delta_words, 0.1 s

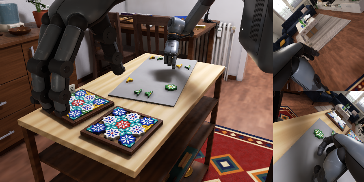R 180 449 1198, 0 100 -1, -33 -1 -94, 14, tips 17 25 108, 26 68 109, 6 43 75, -13 40 66. L -66 123 289, 0 100 -1, 63 0 77, 96, tips 17 13 122, 29 -106 123, 6 -107 125, -18 -107 121. Base. Camera 1285, -1 44 90, 100 1 0

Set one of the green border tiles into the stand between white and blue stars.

R right 40 down 1 away 51 tipaway 1 cw 7 open 1t500500500i500500500m500500500r500500500 L right 0 B500500500
